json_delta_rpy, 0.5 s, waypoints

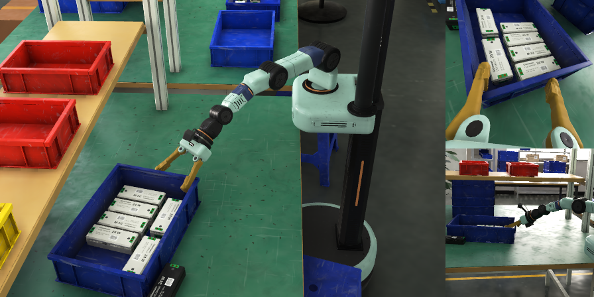R 479 439 82, 55 64 -54, 75 -66 -1, 100. Camera 189 1581 1038, 10 -80 -59, -99 -10 -3

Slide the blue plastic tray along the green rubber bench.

{"arm": {"position": {"x": -8.2, "y": 3.0, "z": -1.3}, "rotation": {"roll": -0.6, "pitch": -0.5, "yaw": 8.1}}}
